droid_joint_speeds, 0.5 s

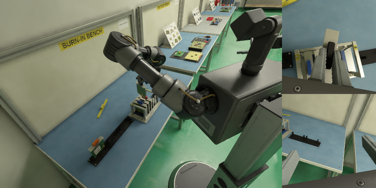R joints -16 65 61 120 -64 28 -125, 427 -455 409, 71 67 -21, 69 -59 42, 110. L joints 126 33 -124 134 -73 -23 20, 529 280 274, 60 14 -79, 23 -97 0, 11. Torso joints 798. Base. Camera -250 579 842, 73 -28 -63, -40 -91 -6

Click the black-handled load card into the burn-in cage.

[0.00, 0.00, 0.00, 0.00, 0.00, 0.00, 0.00, 0.00, -0.09, -0.80, -0.14, -0.63, -0.01, 0.44, 0.72, 1.00, 0.001, 0.000, 0.000, 0.000]
